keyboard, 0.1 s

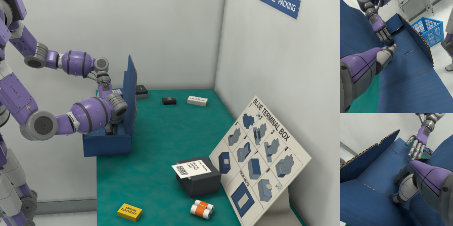R -191 807 1349, 1 100 -3, -23 4 97, 36, tips 15 21 124, 21 73 126, 4 72 126, -12 73 121. L -249 813 1586, 3 99 -9, -35 10 93, 30, tips 56 -104 74, 27 -144 97, 5 -154 102, -18 -144 98. Base. Camera 1646, 3 45 89, 100 -6 0

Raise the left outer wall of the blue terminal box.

R> z6 index 0 0 -1 L> a2 r1 w10 x1 ring 0 -1 0
